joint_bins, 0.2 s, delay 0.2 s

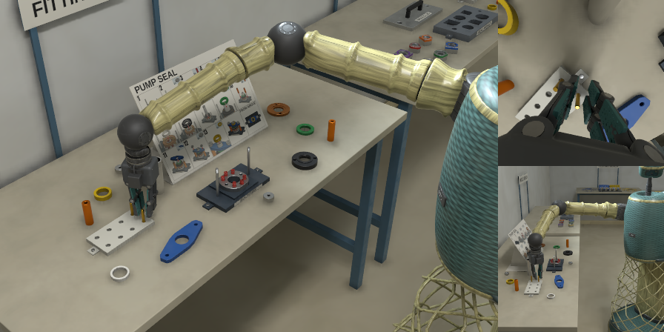R joints 99 27 69 72 103 77 -37, 919 -140 50, 0 -1 -100, -98 20 0, 20. Torso joints 620. Base. Camera 632 1157 1112, 1 -81 -58, -100 -1 0

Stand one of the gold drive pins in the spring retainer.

128 128 128 128 128 128 128 17 128 128 128 128
